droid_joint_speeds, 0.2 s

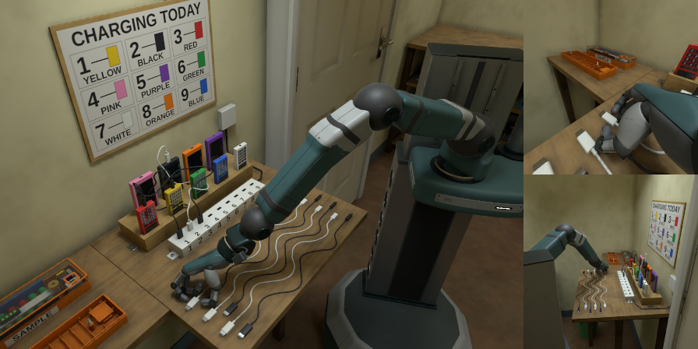R joints 55 60 76 -6 49, 525 -592 -2, 57 -2 -82, -3 -100 0, 17, tips 18 25 106, 17 69 108, 6 43 74. Torso joints 595. Base. Camera 1011 -327 749, -79 -18 -59, -22 98 0

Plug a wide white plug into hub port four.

[0.00, 0.00, 0.00, 0.00, 0.00, 0.83, -0.003, -0.001, -0.005, 0.000, 0.000, 0.000, 0.000, 0.000, 0.000, 0.000, 0.000, 0.000, 0.00]
